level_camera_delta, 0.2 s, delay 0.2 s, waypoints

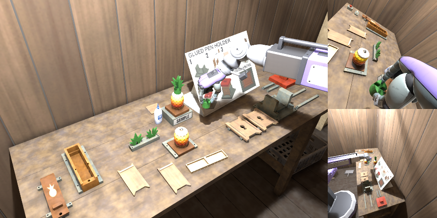R 168 601 820, 1 100 1, -99 1 -12, 7, tips 15 28 121, 16 67 122, 7 32 71, -8 28 65, -17 31 56. Base. Camera 756, 0 62 79, 100 1 0

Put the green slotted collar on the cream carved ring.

R416500448499477501493t502516495i502484496m500500500r500500500l500500501 B500500500
